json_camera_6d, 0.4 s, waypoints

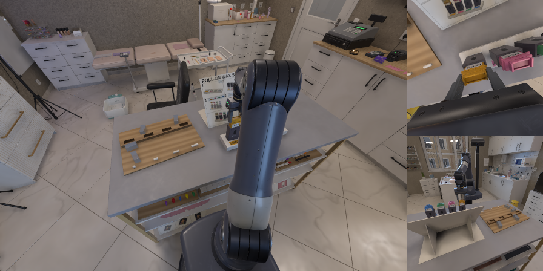R 163 -86 779, 0 67 74, 95 -24 22, 53. Base. Head -18 48. Camera 1576, 0 -67 -74
{"arm": {"position": [0.163, -0.086, 0.779], "rotation": [-0.321, -0.704, 0.633, 0.947, -0.238, 0.216], "gripper": 0.053}, "base": [0.000, 0.000, 0.000], "head": [-0.322, 0.831]}

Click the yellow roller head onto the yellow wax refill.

{"arm": {"position": [0.163, -0.076, 0.789], "rotation": [-0.321, -0.702, 0.636, 0.947, -0.238, 0.216], "gripper": 0.043}, "base": [0.000, 0.000, 0.000], "head": [-0.321, 0.832]}
